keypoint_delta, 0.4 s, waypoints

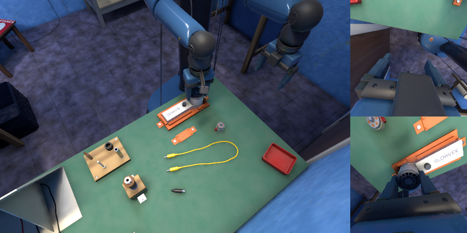R 65 588 447, 0 100 0, -96 0 -28, 56. L 324 525 473, 0 100 0, -56 0 83, 94. Base. Camera 658, -2 86 51, 100 3 0

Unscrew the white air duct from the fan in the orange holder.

R500499499514501505485501497 L500501500498499500500499501 B500500500
